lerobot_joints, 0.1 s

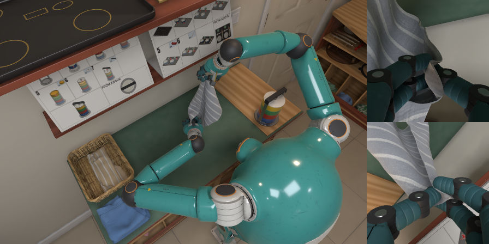R joints 125 43 -69 94 95 -96 34, 465 -3 432, 44 2 -90, 63 71 32, 0, tips 0 5 142, 12 13 143, -12 11 149. L joints 63 61 -63 137 18 -62 -20, 470 69 187, 75 -43 -50, 51 86 3, 0, tips 0 6 145, 12 -4 148, -12 -1 145. Torso joints 479. Base. Camera -76 447 1148, 48 -29 -83, -55 -83 -3
{"right_j1.pos": 125.0, "right_j2.pos": 43.1, "right_j3.pos": -69.0, "right_j4.pos": 93.7, "right_j5.pos": 95.2, "right_j6.pos": -96.5, "right_j7.pos": 33.9, "right_grip.pos": 0, "right_thumb_x.pos": 0.0, "right_thumb_y.pos": 5.5, "right_thumb_z.pos": 141.6, "right_index_x.pos": 11.5, "right_index_y.pos": 13.4, "right_index_z.pos": 143.4, "right_middle_x.pos": -11.5, "right_middle_y.pos": 10.6, "right_middle_z.pos": 149.2, "left_j1.pos": 62.9, "left_j2.pos": 61.1, "left_j3.pos": -63.5, "left_j4.pos": 136.7, "left_j5.pos": 17.7, "left_j6.pos": -62.3, "left_j7.pos": -20.4, "left_grip.pos": 0, "left_thumb_x.pos": 0.0, "left_thumb_y.pos": 6.3, "left_thumb_z.pos": 145.4, "left_index_x.pos": 11.5, "left_index_y.pos": -3.5, "left_index_z.pos": 147.9, "left_middle_x.pos": -11.5, "left_middle_y.pos": -0.8, "left_middle_z.pos": 145.2, "t1.pos": 478.5, "forward.pos": 0.0, "left.pos": 0.0, "turn_left.pos": 0.0}

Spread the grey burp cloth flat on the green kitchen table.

{"right_j1.pos": 123.3, "right_j2.pos": 44.0, "right_j3.pos": -68.2, "right_j4.pos": 92.8, "right_j5.pos": 97.8, "right_j6.pos": -96.6, "right_j7.pos": 35.9, "right_grip.pos": 0, "right_thumb_x.pos": 0.0, "right_thumb_y.pos": 26.9, "right_thumb_z.pos": 125.7, "right_index_x.pos": 11.5, "right_index_y.pos": 0.2, "right_index_z.pos": 137.1, "right_middle_x.pos": -11.5, "right_middle_y.pos": -21.3, "right_middle_z.pos": 132.1, "left_j1.pos": 66.9, "left_j2.pos": 66.6, "left_j3.pos": -63.7, "left_j4.pos": 136.2, "left_j5.pos": 28.5, "left_j6.pos": -55.8, "left_j7.pos": -25.8, "left_grip.pos": 0, "left_thumb_x.pos": 0.0, "left_thumb_y.pos": -24.0, "left_thumb_z.pos": 124.8, "left_index_x.pos": 11.5, "left_index_y.pos": 23.9, "left_index_z.pos": 131.3, "left_middle_x.pos": -11.5, "left_middle_y.pos": 19.2, "left_middle_z.pos": 133.2, "t1.pos": 478.5, "forward.pos": 0.0, "left.pos": 0.0, "turn_left.pos": 0.0}
